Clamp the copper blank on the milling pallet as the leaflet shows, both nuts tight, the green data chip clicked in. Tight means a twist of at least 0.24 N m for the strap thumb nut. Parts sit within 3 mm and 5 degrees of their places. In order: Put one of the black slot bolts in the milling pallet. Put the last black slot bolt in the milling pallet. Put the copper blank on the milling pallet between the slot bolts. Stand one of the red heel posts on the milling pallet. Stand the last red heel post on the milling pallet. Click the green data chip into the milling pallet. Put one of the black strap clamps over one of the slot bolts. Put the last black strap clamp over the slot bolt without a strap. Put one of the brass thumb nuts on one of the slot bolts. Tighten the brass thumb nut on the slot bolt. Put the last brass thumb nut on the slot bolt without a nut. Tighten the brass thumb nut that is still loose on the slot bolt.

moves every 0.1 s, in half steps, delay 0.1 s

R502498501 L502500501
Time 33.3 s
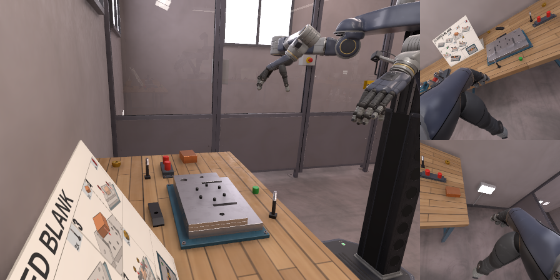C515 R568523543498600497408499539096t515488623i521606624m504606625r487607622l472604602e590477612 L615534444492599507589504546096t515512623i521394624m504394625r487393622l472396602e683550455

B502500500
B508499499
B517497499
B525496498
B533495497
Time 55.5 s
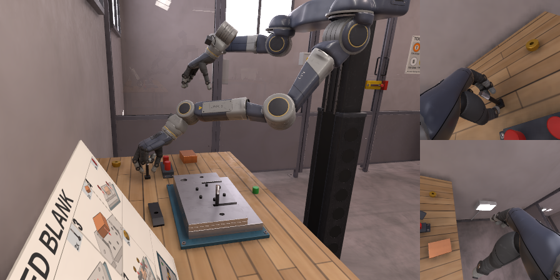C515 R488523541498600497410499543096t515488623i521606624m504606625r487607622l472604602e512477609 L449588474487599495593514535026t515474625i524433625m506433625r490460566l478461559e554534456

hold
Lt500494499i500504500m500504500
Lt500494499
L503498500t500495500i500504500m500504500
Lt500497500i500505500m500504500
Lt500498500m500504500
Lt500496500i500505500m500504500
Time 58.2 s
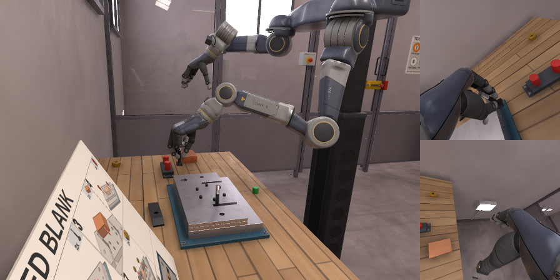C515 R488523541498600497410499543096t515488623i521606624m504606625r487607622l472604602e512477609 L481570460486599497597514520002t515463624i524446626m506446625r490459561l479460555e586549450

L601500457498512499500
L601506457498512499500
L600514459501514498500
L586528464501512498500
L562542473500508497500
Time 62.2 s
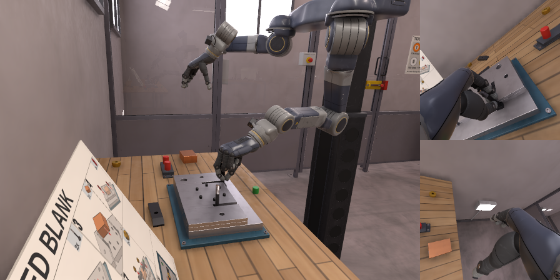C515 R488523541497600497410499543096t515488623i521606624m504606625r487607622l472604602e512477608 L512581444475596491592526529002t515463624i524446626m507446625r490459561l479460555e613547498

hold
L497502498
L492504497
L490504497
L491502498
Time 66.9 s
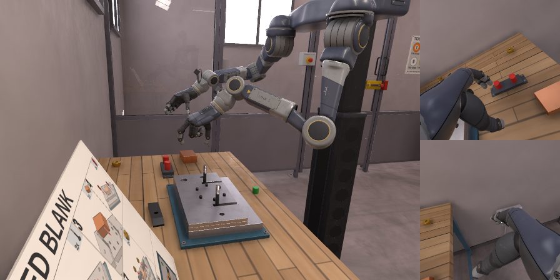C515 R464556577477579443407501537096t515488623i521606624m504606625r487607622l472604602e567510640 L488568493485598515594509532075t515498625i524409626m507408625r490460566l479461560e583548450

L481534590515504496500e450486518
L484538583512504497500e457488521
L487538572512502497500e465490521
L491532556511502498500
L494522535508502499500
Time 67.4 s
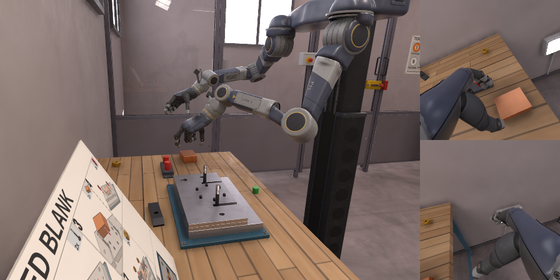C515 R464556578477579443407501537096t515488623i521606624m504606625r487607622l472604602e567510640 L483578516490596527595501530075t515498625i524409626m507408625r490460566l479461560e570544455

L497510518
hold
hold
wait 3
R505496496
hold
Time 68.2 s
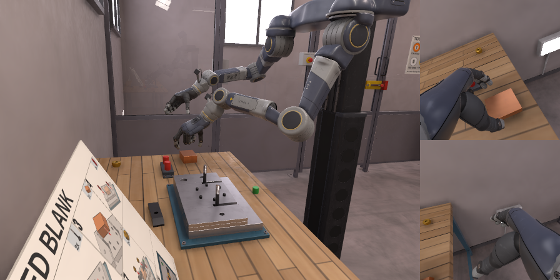C515 R464556578477579443407501537096t515488623i521606624m504606625r487607622l472604602e567510640 L482580520491595530596500530075t515498625i524409626m507408625r490460566l479461560e568543457

hold
hold
L502516504
L501532508
L500540510
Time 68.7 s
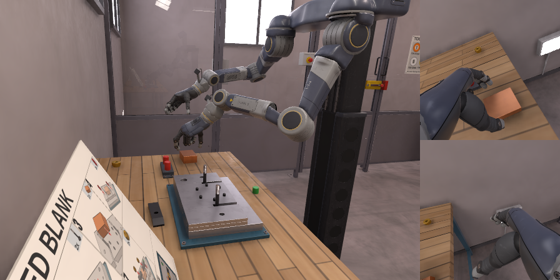C515 R464556577477579443407501537096t515488623i521606624m504606625r487607622l472604602e567510640 L482583521491595530596500529075t515498625i524409626m507408625r490460566l479461560e568544457

L500542507
L500536507
L501524506
L502510501
L503502500
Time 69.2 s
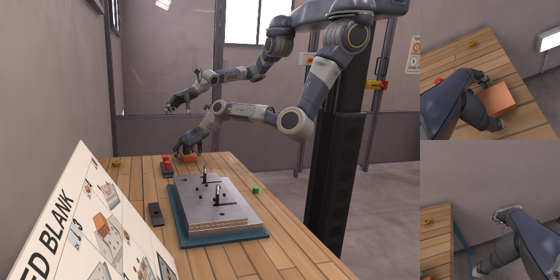C515 R464556577477579443407501537096t515488623i521606624m504606625r487607622l472604602e567510640 L481591523491595530596500529075t515498625i524409626m507408625r490460566l479461560e568544459

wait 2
Lt500496500i500504500m500505501
hold
Lt500496500i500504500m500505500
Lt500496500i500504500m500505500
Lt500496500i500504500m500505500
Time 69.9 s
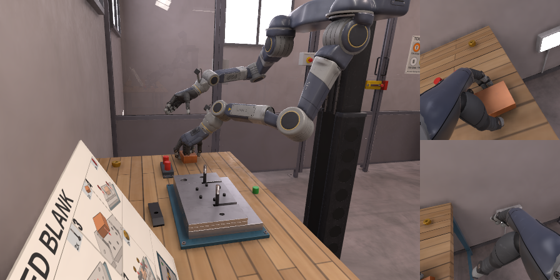C515 R464556577477579443407501537096t515488623i521606624m504606625r487607622l472604602e567510640 L481592523491595530596500530067t515495625i524413626m507413626r490460566l479461560e568544459

Lt500496500i500504500m500505500
Lt500496500i500504500m500505500
Lt500496500i500505500m500506500
Lt500496500i500505500m500500499
Lt500496500i500500499
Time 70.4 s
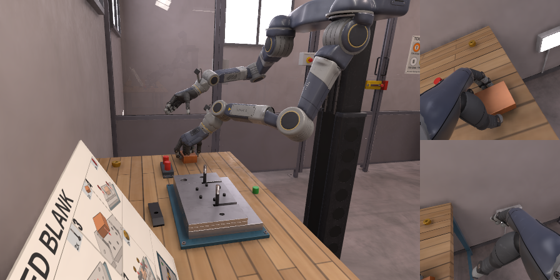C515 R464556577477579443407501537096t515488623i521606624m504606625r487607622l472604602e567510640 L481592523491595530596500530055t515489625i524418626m507419626r490460566l479461560e568544459

Lt500495500i500503500m500504499
Lt501481497i499510499m499513498r500499498l500500498
Lt503468492i498519497m499520495r500500497l501500497
Lt503463490i498521496m499521494r500500497
Lt503462489i498522496m499522494r500500497l501499497
Lr500500497
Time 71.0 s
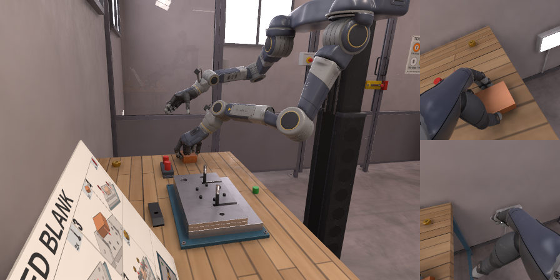C515 R464556577477579443407501537096t515488623i521606624m504606625r487607622l472604602e567510640 L481592523491595530596500529050t515485624i523420625m506420625r490460562l479461557e568544459

Lr500500497l500500498
Lm500522494r500500497l500500498
hold
L502488497r500499497l500499498
L504470495
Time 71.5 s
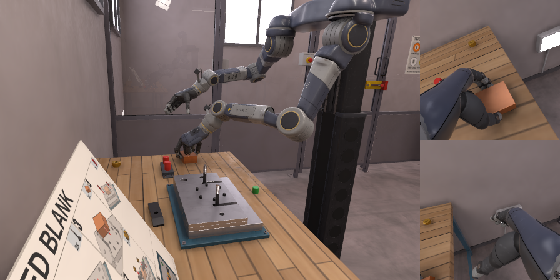C515 R464556577477579443407501537096t515488623i521606624m504606625r487607622l472604602e567510640 L481591523491595530596500529050t515485625i523420625m506420625r490460559l479460554e568544459

L503444490e491492488
L502416484i499520496r500499499l500499498
L506394475
R504498498 L507386473500502500500
L508388469t506461489r500499499
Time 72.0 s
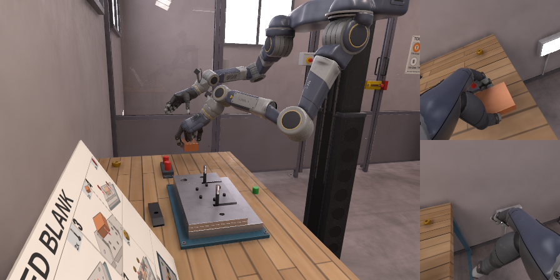C515 R464556577477579443407501537096t515488623i521606624m504606625r487607622l472604602e567510640 L482574519491595529596500530050t513486625i524421626m507421626r490458557l478458551e567543456

L509394464500502500500e479482477
L510402453e484482471
L515410439502502501500e492486467
L520426423e507494463
L521444411500502500500e520500463
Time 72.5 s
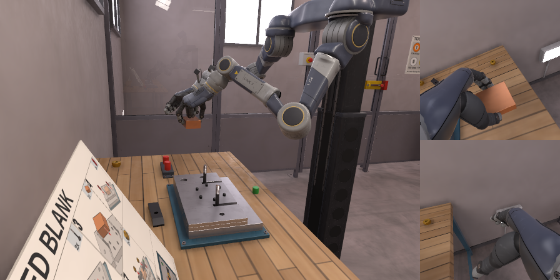C515 R464556577478579443407501537096t515488623i521606624m504606625r487607622l472604602e567510640 L485550506491595530596500528050t514486625i524421626m507421626r490458556l478458551e564539450

L522462402e533504465
L523478401500502500500e545510469
L525488399e550512472
L525492399500502500500e549512477
L525492399e544510480
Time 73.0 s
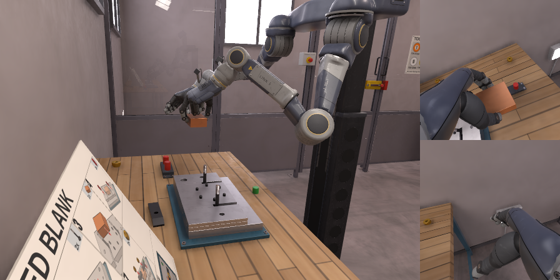C515 R464556577477579443407501537096t515488623i521606624m504606625r487607622l472604602e567510640 L490545480492595530596500527050t514486625i524421626m507421626r490458556l478458551e575542442

L525492399500502500500e539506481
L525492399e536502482
L525492399e531500481
L523498401500502500500e527498483
L523508401e526498485
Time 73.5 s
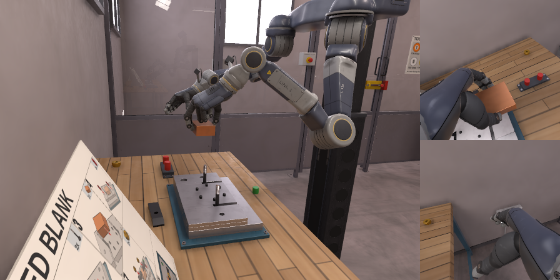C515 R464556577477579443407501537096t515488623i521606624m504606625r487607622l472604602e567510640 L496545452492595530597500525050t514486625i524421626m507421626r490458556l478458551e587544438

L524522406e529502491
L523540415498502499500e527506500
L518558431e525510511
L513572448e525512521
L512578464e521512523
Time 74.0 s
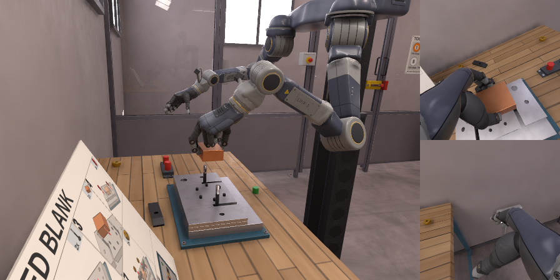C515 R464556577477579443407501537096t515488623i521606624m504606625r487607622l472604602e567510640 L501560428493595530597500524050t514486625i524421626m507421626r490458556l478458551e596546440

L510570473500502500500
L506556482
L504538491t506461488i498520496m499521494r499499500
L504518498
L503502500
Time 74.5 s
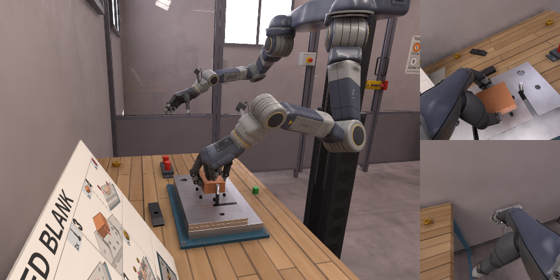C515 R464556577477579443407501537096t515488623i521606624m504606625r487607622l472604602e567510640 L502575423494595530597499523050t515486625i524421626m506421626r490457556l478458551e599548444

hold
hold
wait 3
L503488502
hold
hold
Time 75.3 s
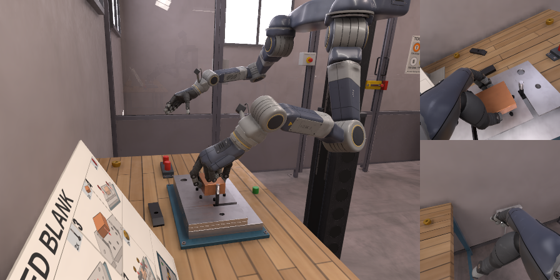C515 R464556577477579443407501537096t515488623i521606624m504606625r487607622l472604602e567510640 L502576424494595530597499523050t516486625i524421626m506421626r490457556l478458551e599548444

hold
L503492500t503461488
L503494500499502504500
L503494500
L503496500498502503500
L503500500
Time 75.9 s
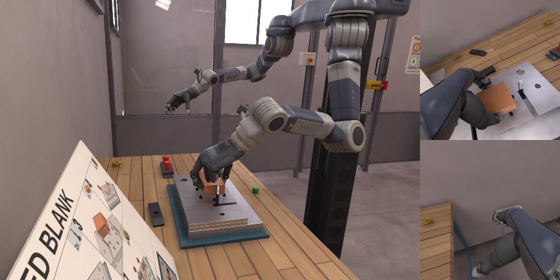C515 R464556577477579443407501537096t515488623i521606624m504606625r487607622l472604602e567510640 L502576424492595529598501522050t514486625i524421626m506421626r490457556l478458551e599549445

L503504500499502502500
L503506500
L503504500
hold
L503494500
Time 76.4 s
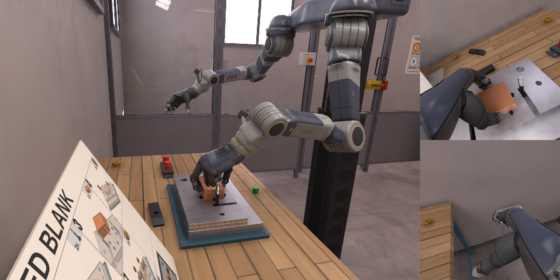C515 R464556577477579443407501537096t515488623i521606624m504606625r487607622l472604602e567510640 L502579423492595528598502521050t515486625i524421626m506421626r490457556l478458551e600549446

hold
hold
L504500501t501479497i499510499m500511498
Lt500501500i500501500m500501500
Lt500502500i500499500m500499500
Lt500503500i500498500m500498500
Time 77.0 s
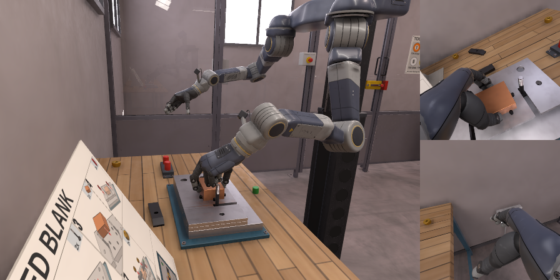C515 R464556577477579443407501537096t515488623i521606624m504606625r487607622l472604602e567510640 L502579423492596528598503521053t515487625i524420626m506420626r490457556l478458551e600549446

Lt500503500i500497500m500497500
Lt500508499i500493499m500493499r500501502l500501501
L502500501t500512499i500487499m500487499r500500504l501503503
Lt500508500i500491500m500491499r500501504l501502505
Li500497500m500496499r501503504
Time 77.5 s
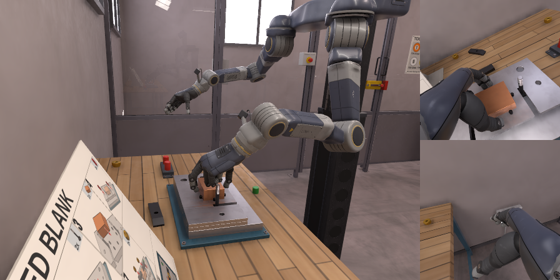C515 R464556577477579443407501537096t515488623i521606624m504606625r487607622l472604602e567510640 L502579424492595528598503520077t515499624i524407625m506407626r490458559l478461554e600549446

Lm500501500r500502504l500500502
L503490500t500499500m500501500r500501505l500499503
L503476500
L503462500l501500502
L502452501r500500501l500500501
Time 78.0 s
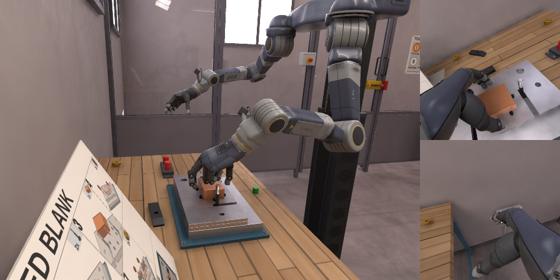C515 R464556577477579443407501537096t515488623i521606624m504606625r487607622l472604602e567510640 L502576424492595528598503521075t515499624i524408625m506408625r490460565l478460558e599549446

L495446506504496501500
L485448517509492502500l500500501
L481454523509490502500
L483462520509490502500
L489474515506492502500l501501501
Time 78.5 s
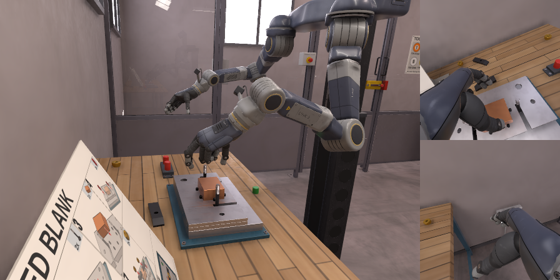C515 R464556577477579443407501537096t515488623i521606624m504606625r487607622l472604602e567510640 L498562428488593534596502527075t515498624i524408625m506408625r490460566l478460559e596547441

hold
hold
hold
L503498500
Le502496491
Lt500501500i499498500m500506499
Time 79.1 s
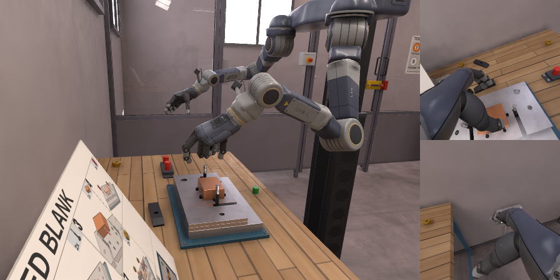C515 R464556577477579443407501537096t515488623i521606624m504606625r487607622l472604602e567510640 L498560429487593534596502529075t515498624i524408625m506408625r490460566l479461560e595547441

Lt500506500i496493500m499526490
Lt500510499i494489499m499541473
Lt500512499i493490499m500538457
Li495493499m501522465
Lm501507481
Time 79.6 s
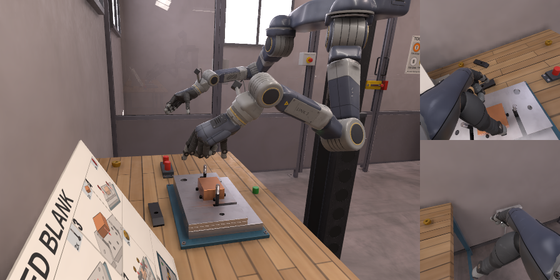C515 R464556577477579443407501537096t515488623i521606624m504606625r487607622l472604602e567510640 L498560429488593534596502529071t515510623i517396624m506453589r490460566l479461560e596547441

Lm500502493
Lm500500495
Lm500500496
L502500501t500492501i500503501
L495494514504496501500t500484501i500512501
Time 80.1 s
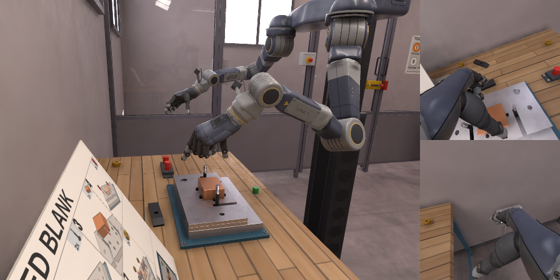C515 R464556577477579443407501537096t515488623i521606624m504606625r487607622l472604602e567510640 L498560429487593534596502529071t515512623i515396624m506457575r490460566l479461560e596547441

L485490531509492502500t500485501i500512501
L474486553512488504500t500488500i500511500
L465486568514484505500t500487500i500510499
L459492579515480506500t500486500i500511500
L456500587517478507500t500488500i500511500
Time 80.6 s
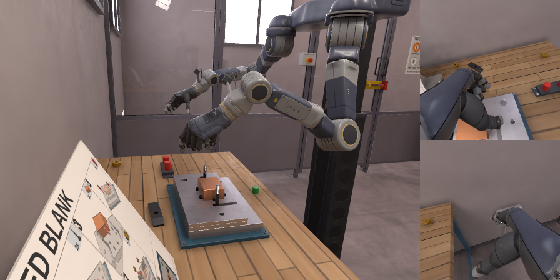C515 R464556577477579443407500537096t515488623i521606624m504606625r487607622l472604602e567510640 L490558442481589542592501539039t515490624i515415625m506457575r490460566l479461560e594548443

L456516587518478509500t500497500i500505500
L458532584519478511500t500498500i500505500
L462548579519478511500t500503500i500501500
L466558574517478510500t501493499i501509499m500500499r500500499l500500499
L470562565516478512500t500499500i500503500r500500501l500499500
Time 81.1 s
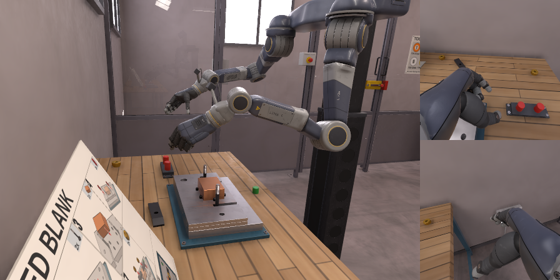C515 R464556577477579443407501537096t515488623i521606624m504606625r487607622l472604602e567510640 L478565465464579551582500557028t515483624i515423625m506457575r490460566l479461560e593551453

L474558555513480512500t501490499i501510499r500500499l500500499
L481548543510486510500t499501500i499498500r500500501l500500501
L486534529507490508500m500500501
L493518512
L500506503502498501500
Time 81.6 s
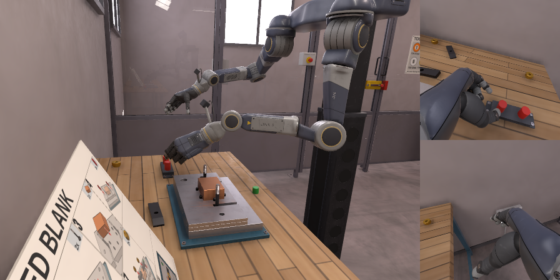C515 R464556577477579443407501537096t515488623i521606624m504606625r487607622l472604602e567510640 L471578478451570552573500568023t515479624i515427625m506457574r490460567l478461560e593552459

Lt500501500r500500499l500500499
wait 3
L502500497
L501500496
L501500496
hold
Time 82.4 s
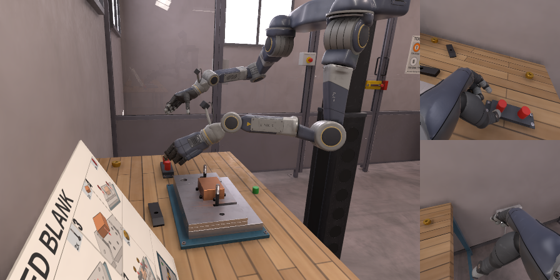C515 R464556577477579443407501537096t515488623i521606624m504606625r487607622l472604602e567510640 L471579478451570552573500568024t515480624i515426625m506457575r490460566l478461559e593552460

hold
hold
L497512508
L491526516
L486532519
L485534521e475494489
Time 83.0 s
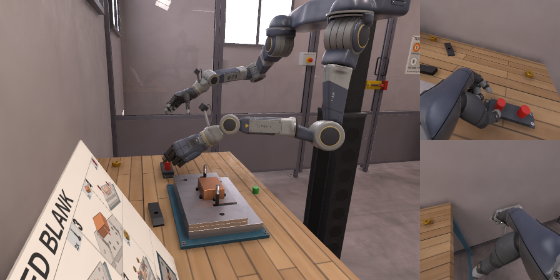C515 R464556577477579443407501537096t515488623i521606624m504606625r487607622l472604602e567510640 L469582480451570552573500568024t515480624i515426625m506457575r490460566l478461559e592552459

L488528516
L491520508500498500500
L496510505
hold
hold
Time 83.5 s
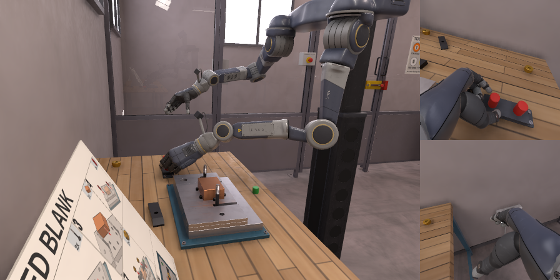C515 R464556577477579443407501537096t515488623i521606624m504606625r487607622l472604602e567510640 L466588484451570552573500569024t515480624i515426625m506457575r490460566l478461559e587551458

hold
Lt500495500i500504500
hold
L503498500i500504500
Lt500497500i500504500
Lt500497500i500504500
